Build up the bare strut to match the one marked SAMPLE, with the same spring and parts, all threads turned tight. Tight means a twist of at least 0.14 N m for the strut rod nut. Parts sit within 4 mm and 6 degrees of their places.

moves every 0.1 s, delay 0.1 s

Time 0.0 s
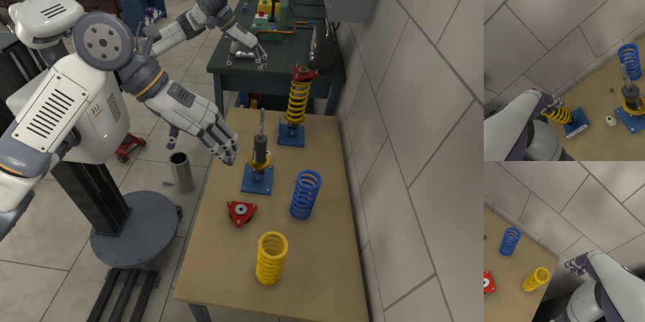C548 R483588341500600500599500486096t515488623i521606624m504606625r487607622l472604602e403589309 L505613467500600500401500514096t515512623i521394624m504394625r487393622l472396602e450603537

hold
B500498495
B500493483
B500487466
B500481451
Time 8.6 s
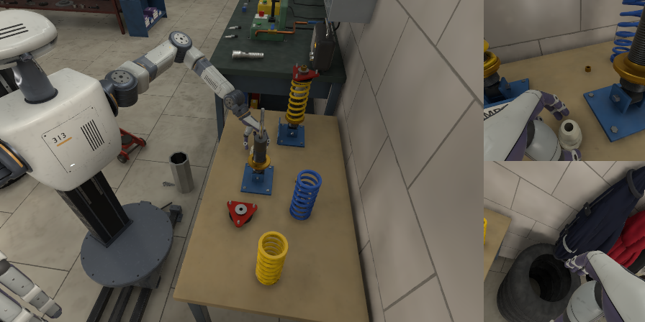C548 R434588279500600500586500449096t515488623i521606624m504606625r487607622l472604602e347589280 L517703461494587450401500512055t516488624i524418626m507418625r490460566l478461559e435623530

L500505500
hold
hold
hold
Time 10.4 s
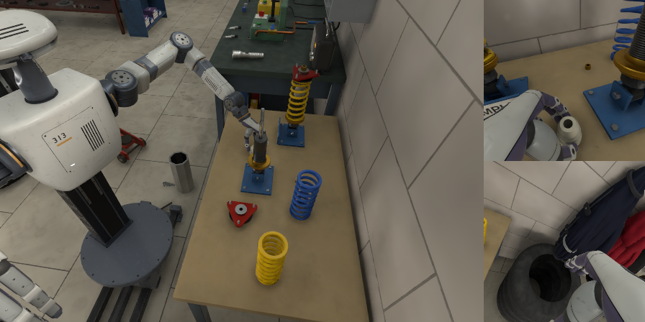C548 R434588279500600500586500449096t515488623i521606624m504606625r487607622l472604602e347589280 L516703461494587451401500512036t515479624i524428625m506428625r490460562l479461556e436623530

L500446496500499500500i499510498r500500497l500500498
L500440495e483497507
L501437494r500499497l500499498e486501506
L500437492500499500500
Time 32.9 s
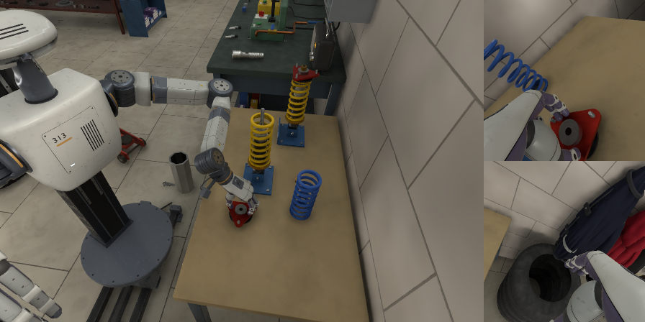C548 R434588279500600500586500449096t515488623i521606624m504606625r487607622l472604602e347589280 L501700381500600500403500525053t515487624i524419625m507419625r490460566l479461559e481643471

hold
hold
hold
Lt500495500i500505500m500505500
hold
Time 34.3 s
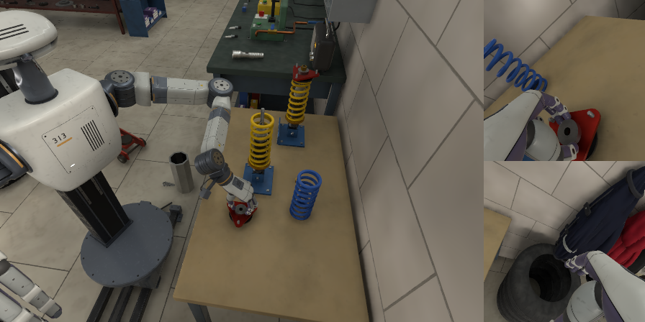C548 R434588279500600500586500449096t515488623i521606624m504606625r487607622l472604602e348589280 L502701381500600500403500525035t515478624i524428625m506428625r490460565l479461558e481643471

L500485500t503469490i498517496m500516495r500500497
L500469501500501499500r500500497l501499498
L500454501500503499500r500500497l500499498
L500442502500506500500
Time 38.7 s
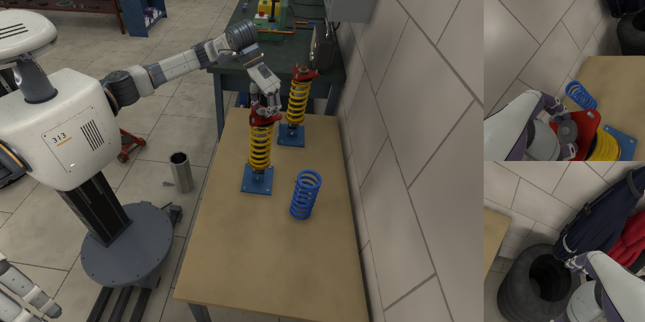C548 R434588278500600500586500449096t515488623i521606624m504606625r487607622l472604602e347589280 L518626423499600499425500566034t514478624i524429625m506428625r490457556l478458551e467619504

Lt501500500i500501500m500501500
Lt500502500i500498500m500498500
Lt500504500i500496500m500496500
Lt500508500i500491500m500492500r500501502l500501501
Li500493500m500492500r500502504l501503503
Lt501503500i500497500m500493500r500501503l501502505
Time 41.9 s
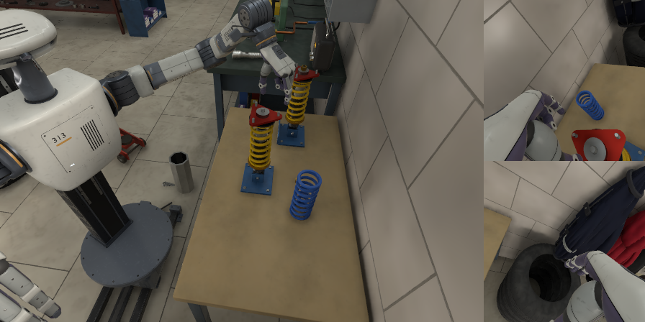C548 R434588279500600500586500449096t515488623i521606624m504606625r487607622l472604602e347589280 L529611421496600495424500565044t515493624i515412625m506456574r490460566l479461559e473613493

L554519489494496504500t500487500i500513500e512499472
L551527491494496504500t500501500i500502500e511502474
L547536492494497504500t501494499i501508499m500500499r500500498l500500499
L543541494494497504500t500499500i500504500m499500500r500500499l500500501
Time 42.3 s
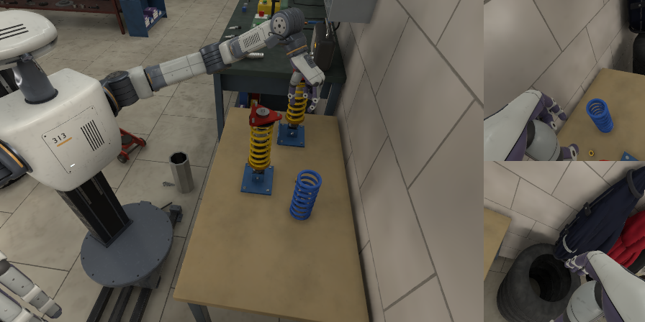C548 R434588279500600500586500449096t515488623i521606624m504606625r487607622l472604602e347589280 L548617417490599487421500562028t515482624i515422625m506456574r490460566l479461559e478612482

L538547496494497504500t500497500l500500501
L533551498494497503500t500495500i500505500l500500501
L526555501494497503500t501482496i502517496m501500497r500500498l500500498
L520557503494496504500t500496500i500504500m501500500r500500501l500500499
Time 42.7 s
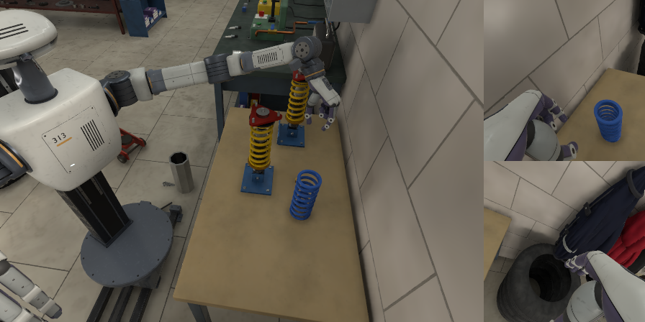C548 R434588278500600500586500449096t515488623i521606624m504606625r487607622l472604602e347589280 L562635415485597479419500559018t515476624i516430625m506456574r490460565l479461560e482618473

L513558505494496504500t500506501i499495501m500500501
L508559506494497504500l500500501
L502559509494497503500e496529515
L498558510494497504500e492527518
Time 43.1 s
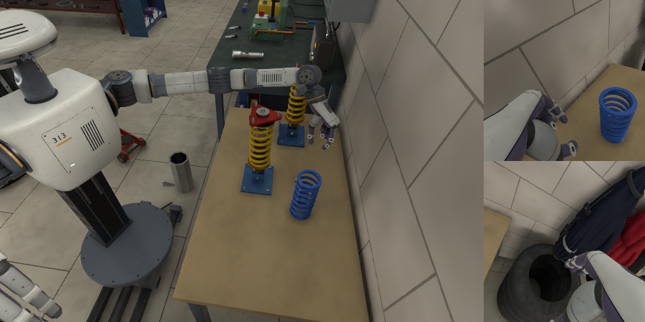C548 R434588278500600500586500449096t515488623i521606624m504606625r487607622l472604602e347589280 L567657416480594471417500556019t515477624i515430625m506456574r490460566l478461559e482628473

L493558511494496504500
L490557511494497504500
L488555511494497504500
L487551510494497503500
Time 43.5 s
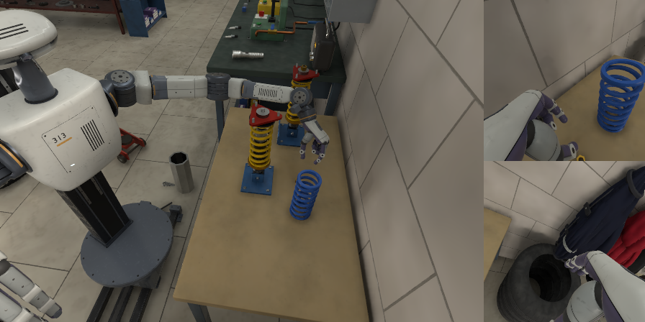C548 R434588279500600500586500449096t515488623i521606624m504606625r487607622l472604602e347589280 L564679420477590463415500552020t515478624i515429625m506456574r490460566l478461560e479639480

L489541508495498503500
L493528505497499502500
L497514502498499501500
hold
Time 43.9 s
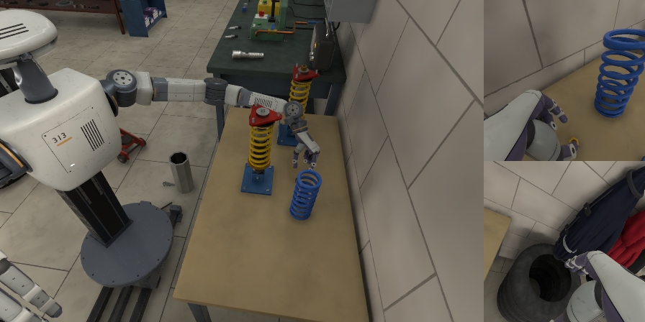C548 R434588279500600500586500449096t515488623i521606624m504606625r487607622l472604602e347589280 L560693423475587457413500550020t515478624i515429625m506456574r490460566l478461560e475648484

hold
hold
hold
L498511498500502500500
L496521496500503500500
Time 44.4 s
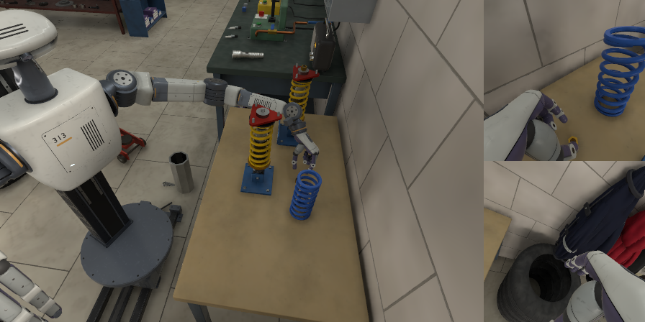C548 R434588279500600500586500449096t515488623i521606624m504606625r487607622l472604602e347589280 L560694423475587456413500549020t515478624i515429625m506456574r490460566l478461560e475648485

L496528496
L498526497500501500500
L499523498500501500500
L500519499
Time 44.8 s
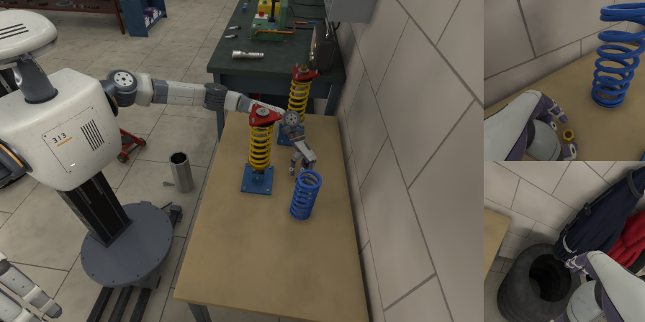C548 R434588279500600500586500449096t515488623i521606624m504606625r487607622l472604602e347589280 L559704421474586457414500552020t515478624i515429625m506456574r490460566l478461560e475652482

L500512500
hold
hold
Lt499495500i500504500
hold
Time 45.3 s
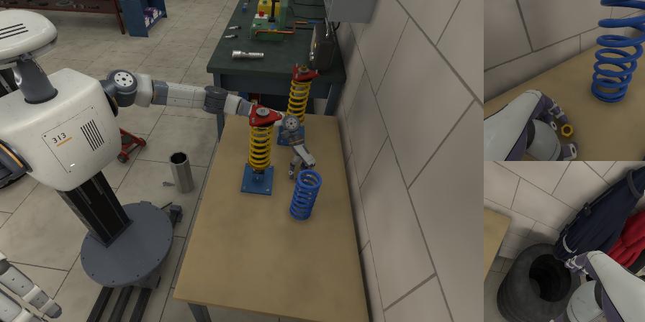C548 R434588279500600500586500449096t515488623i521606624m504606625r487607622l472604602e347589280 L558708421474586457415500552020t516478624i515429625m506456574r490460566l478461560e475655480

Lt499495500
Lt499496500i499504500
Lt499496500
L500501500t499496500i500504500
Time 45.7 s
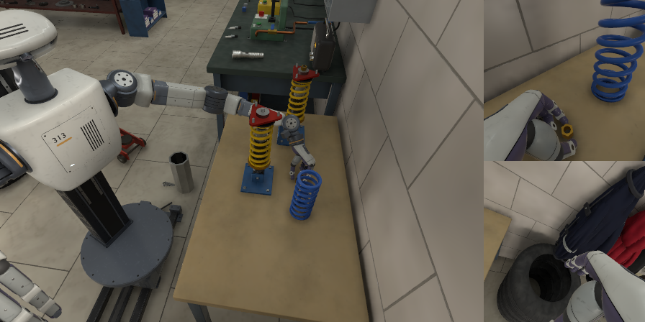C548 R434588279500600500586500449096t515488623i521606624m504606625r487607622l472604602e347589280 L558708421474586457415500552013t516473624i515433625m506456574r490460566l478461560e475655480

Lt499496500i500505500
Lt499496500
Lt499499500i500501500
Lt500489497i501510497m500500499r500500498l501500499
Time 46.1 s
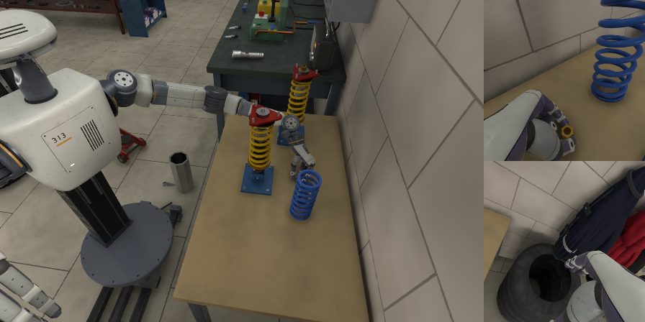C548 R434588279500600500586500449096t515488623i521606624m504606625r487607622l472604602e347589280 L558707421474586457415500552008t516470625i515437626m506456574r490460566l478461560e475655480

Lt501479492i503520492m500500497r500500497l501500497
Lt502472488i505526488r500500497
L500499500t501481493i503519493m500500497r500500497l501500497
L501490500t501489497i502511497m500500497r500500497
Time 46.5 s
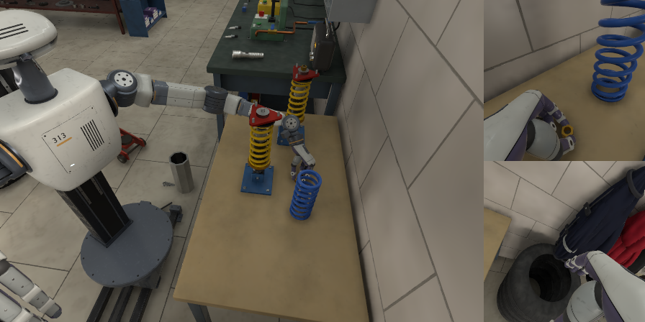C548 R434588278500600500586500449096t515488623i521606624m504606625r487607622l472604602e347589280 L558708421474586457415500552005t516467624i515439625m506456572r490460564l479461557e475655480

L501478500500498500500m500500497r500500497l500500498e501488510
L504462500500496500500m500500497r500500497l500500498e501481514
L505452500500493500500m500500497l500500498e501478516
L509444500500491500500m500500497r500499497l500499498e500476514
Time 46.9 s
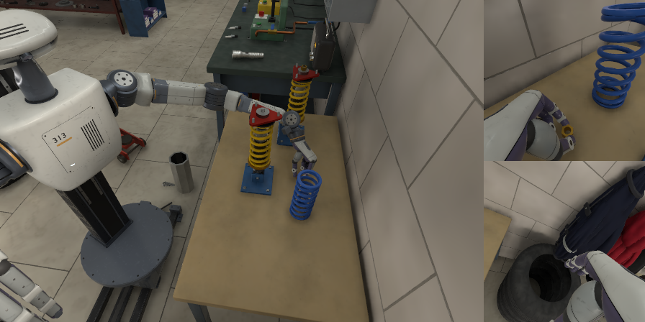C548 R434588279500600500586500449096t515488623i521606624m504606625r487607622l472604602e347589280 L559701421475587457413500550006t515468624i516439625m506456568r490460560l479461554e475651483

L511441499500488500500e502474511
L512440499500487500500m500500497l500499499
L512439498500487500500r499499499l500499499
L510440499500487500500t502487496i502513495m500499498
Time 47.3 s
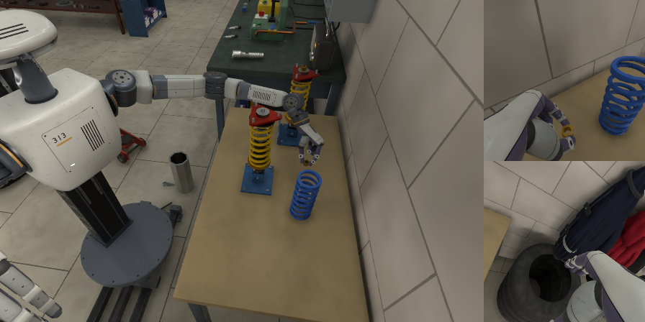C548 R434588279500600500586500449096t515488623i521606624m504606625r487607622l472604602e347589280 L563679421481586453407500537006t515468624i516439625m506456565r491459557l479460552e475641488

L507438498500487500500t502489497i501511496r500499499l500499499
L502439499500487500500r500499499
L496439499500487500500
L488440501500487500500t502486495i502514495r500499499e498475509
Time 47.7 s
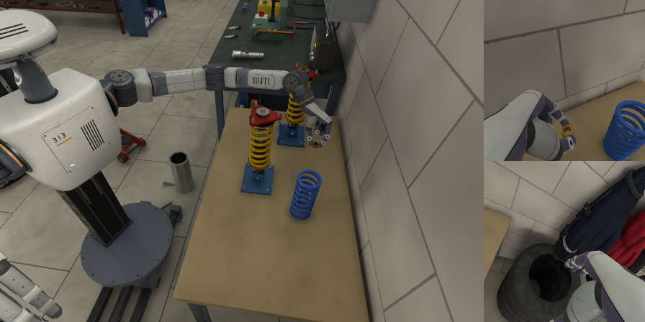C548 R434588278500600500586500449096t515488623i521606624m504606625r487607622l472604602e347589280 L566655420490587451402500521006t516468624i515439625m506455563r490458556l478458551e477633488

L480442501500487500500t502483494i503517494
L471446503500487500500t502480493i503519493
L463452503500487500500t503478492i504522491
L455458504500487500500t503476490i504524489
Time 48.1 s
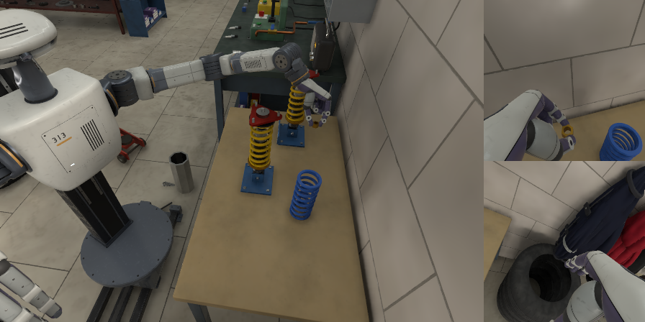C548 R434588279500600500586500449096t515488623i521606624m504606625r487607622l472604602e347589280 L560633421499587450400500503005t516467624i515439625m506455563r490457556l478458551e475624492

L449464504500488501500t504474490i505525489
L444472505500488501500i501526488
L443479505500488501500t507476490
L442488505500488501500e486494519
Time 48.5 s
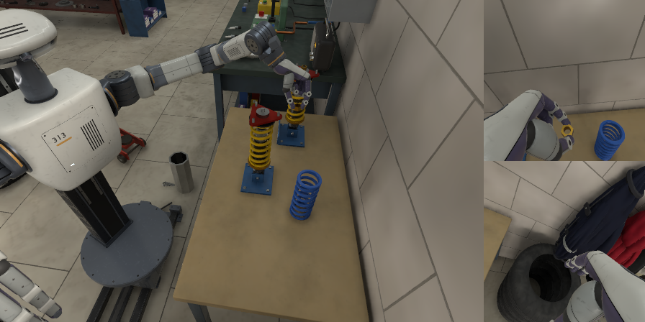C548 R434588279500600500586500449096t515488623i521606624m504606625r487607622l472604602e347589280 L542619422507586450401500486005t514467624i517439625m506455563r490457556l478458551e470621500

L446496505500488501500
L456503504500491501500
L468507502501494501500
L483507501501497501500
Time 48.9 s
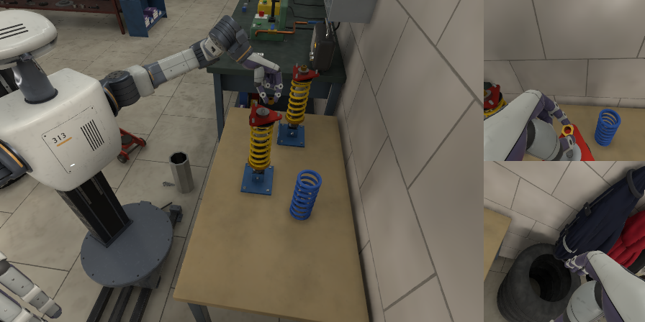C548 R434588279500600500586500449096t515488623i521606624m504606625r487607622l472604602e347589280 L522616424516586452405501470005t515467624i518439625m506455563r490457556l478458551e465619507

hold
L499501500500500501500t505482494i501518493
Lt505490497i499511496
hold
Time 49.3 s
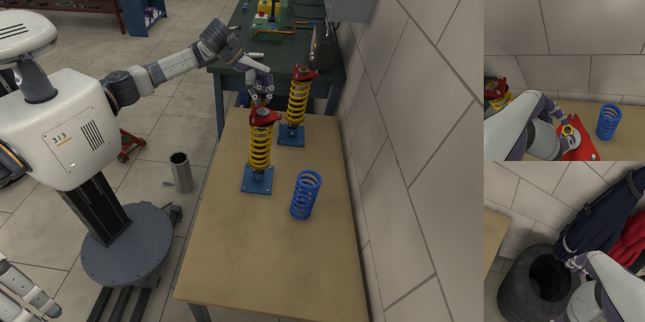C548 R434588278500600500586500449096t515488623i521606624m504606625r487607622l472604602e347589280 L518618425517587453405501467005t516467624i517439625m506455563r490457556l478458551e464619508

L501503499501500501500t502489497i501510497
L502508498501500502500t500489497
L503511498502500503500
L502510498
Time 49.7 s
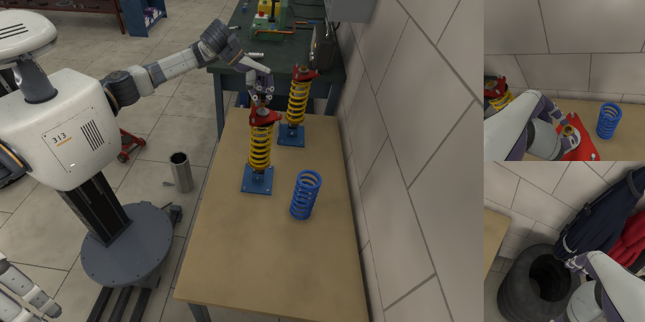C548 R434588279500600500586500449096t515488623i521606624m504606625r487607622l472604602e347589280 L518619424515587453405499467006t519468624i515439625m506455563r490457556l478458551e465620507

L501507499
L500505500
L499504501t499489497i502511497
L500504500t499486496i502514495
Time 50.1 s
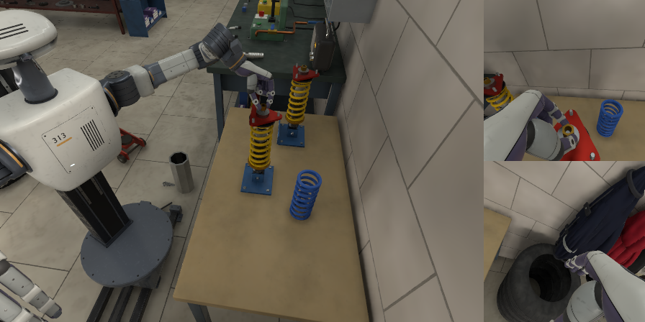C548 R434588278500600500586500449096t515488623i521606624m504606625r487607622l472604602e347589280 L518621424514588454405498468006t519468624i515438625m506455563r490457556l478458551e465620507

L501504500500505500500t499484495i503517494
L502503500500512500500t499481493i503519492
L502503501500519500500t500478491i504521491
L502502501500522501500t500475490i505523490
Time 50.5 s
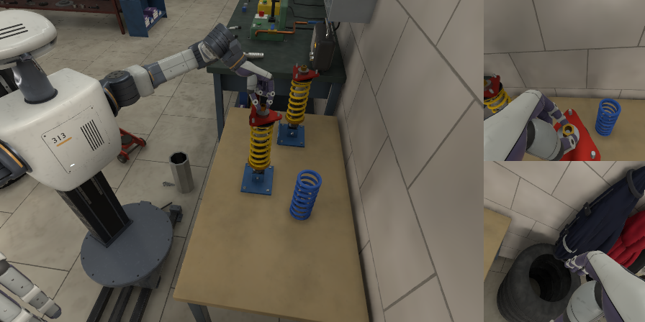C548 R434588278500600500586500449096t515488623i521606624m504606625r487607622l472604602e347589280 L518622424512588453404499474005t519468624i516439625m506455563r490457556l478458551e464621508

L503502501500522501500t500474489i505524489
L503502500500522500500
L503502500500522500500t499474490
L502502499500523500500
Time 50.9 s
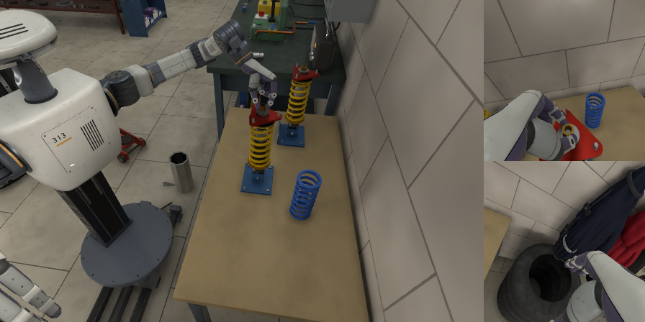C548 R434588279500600500586500449096t515488623i521606624m504606625r487607622l472604602e347589280 L518622424498588452400498501005t519467624i515439624m506455563r490457556l478458551e461622511

L502500499500522500500t499482494i503518494
L502500499500522500500t500485495i503515495
L502500499500522500500t500490497i502511497
L502500499500522500500e505499494
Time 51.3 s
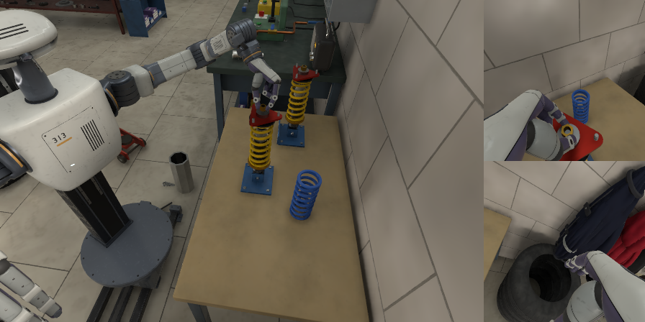C548 R434588279500600500586500449096t515488623i521606624m504606625r487607622l472604602e347589280 L519622424484588455405498531005t516467624i516439625m506455563r490457556l478458551e461623511

L502500499500522500500
L501500498500522500500
L501500498500522500500
L501500498500522500500
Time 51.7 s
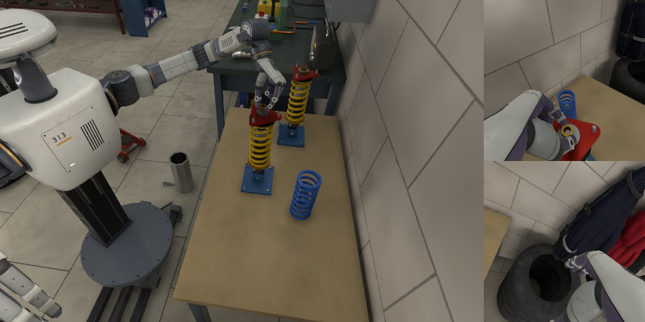C548 R434588279500600500586500449096t515488623i521606624m504606625r487607622l472604602e347589280 L519622424472588462418498557006t517468624i516439625m506455563r490457556l478458551e464622508

L501500498500522500500
L501500498500522500500
L501499498500517500500
L500499499500509500500t500487496i502513496
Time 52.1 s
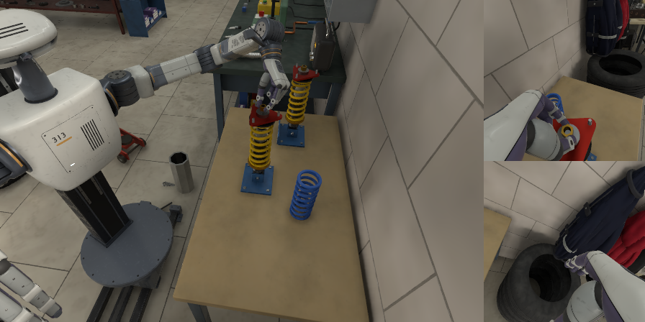C548 R434588279500600500586500449096t515488623i521606624m504606625r487607622l472604602e347589280 L519622424462588471438498578006t516468624i516439625m506455563r490457556l478458551e469623501

L500499500500503500500i502512496
Lt500484495i502515495
Lt500488496i501511496
Lt500491497i501508497
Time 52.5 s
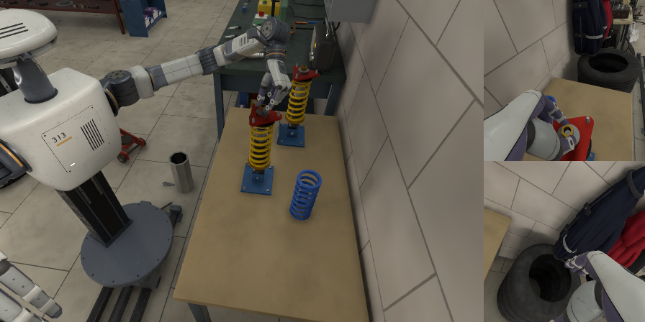C548 R434588279500600500586500449096t515488623i521606624m504606625r487607622l472604602e347589280 L519622424459588475444498583007t516469624i515439625m506455563r490457556l478458551e471623499

L500500500t500497499i500503499
Lt500501500i500499500
Lt500503500i500497500
Lt500505500i500495500
Lt500507500i500493500m500501505r500502504l500502504
Lm500501504r500501503l500501503
Lm500502508r500502506l501502506
